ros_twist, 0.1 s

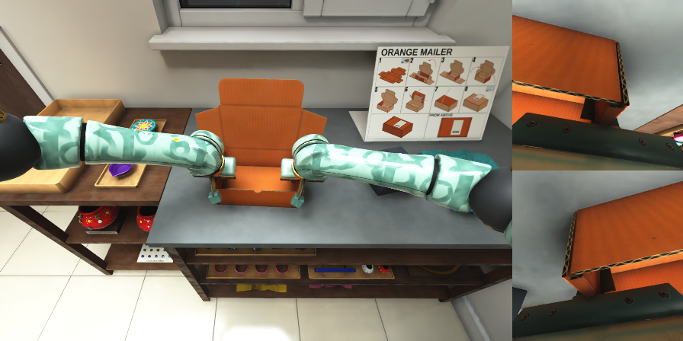R 605 -103 784, 46 -1 -89, 2 100 0, 10. L 607 122 784, 46 -1 -89, 3 100 0, 9. Base. Head 2 48. Camera 178 3 1291, 67 2 -74, 3 -100 0

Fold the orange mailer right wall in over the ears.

right_twist: {linear: {x: 0.101, y: -0.084, z: -0.003}, angular: {x: 0.00, y: 0.02, z: -0.23}}
right_gripper: {position: 0.008}
left_twist: {linear: {x: 0.149, y: -0.084, z: 0.001}, angular: {x: 0.00, y: 0.03, z: -0.19}}
left_gripper: {position: 0.000}
cmd_vel: {linear: {x: 0.000, y: 0.000}, angular: {z: 0.00}}
head: {pan: 0.00, tilt: 0.00}
